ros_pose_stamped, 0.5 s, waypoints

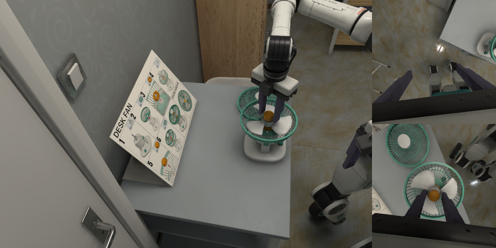R 368 -285 179, 0 0 -100, -40 92 0, 45. L 361 94 326, 0 0 -100, 0 -100 0, 128. Base. Camera 754 259 926, -13 -63 -76, -94 33 -12
right_pose: {position: {x: 0.3683, y: -0.2850, z: 0.1793}, orientation: {x: -0.205, y: 0.979, z: 0.000, w: 0.002}}
right_gripper: {position: 0.0452}
left_pose: {position: {x: 0.3607, y: 0.0938, z: 0.3263}, orientation: {x: 1.000, y: 0.000, z: 0.000, w: 0.001}}
left_gripper: {position: 0.1280}
base: {forward: 0.0000, left: 0.0000, turn_left: 0.000}

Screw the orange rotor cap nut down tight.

right_pose: {position: {x: 0.3681, y: -0.2851, z: 0.1791}, orientation: {x: -0.202, y: 0.979, z: -0.001, w: 0.002}}
right_gripper: {position: 0.0000}
left_pose: {position: {x: 0.3607, y: 0.0937, z: 0.3262}, orientation: {x: 1.000, y: 0.000, z: 0.000, w: 0.001}}
base: {forward: -0.0003, left: 0.0000, turn_left: 0.000}
